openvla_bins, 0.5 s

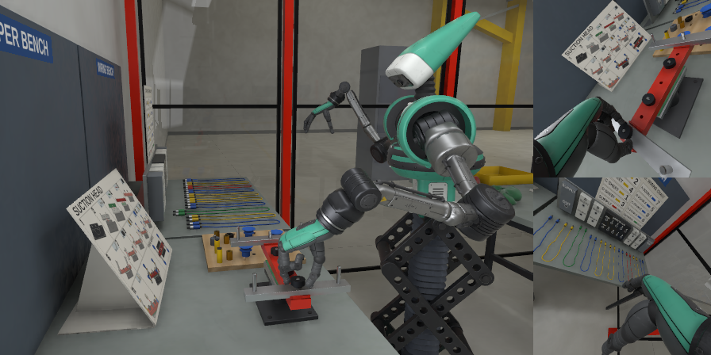R 239 -212 1810, -1 98 21, -98 -4 17, 96, tips 15 -12 123, 21 106 124, 4 106 125, -13 107 122, -28 104 102. L 62 198 775, -3 98 21, 95 9 -29, 17, tips 15 -25 124, 15 -70 126, 7 -44 70, -10 -42 61, -22 -40 56. Base. Camera 463, 1 -98 -20

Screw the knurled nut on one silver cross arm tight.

128 128 128 128 128 128 255 128 128 128 128 128 128 128 128 128 128 128 128 128 128 128 128 128 128 128 128 128 29 127 129 128 129 127 128 128 128 128 128 128 128 128 128 128 128 128 128
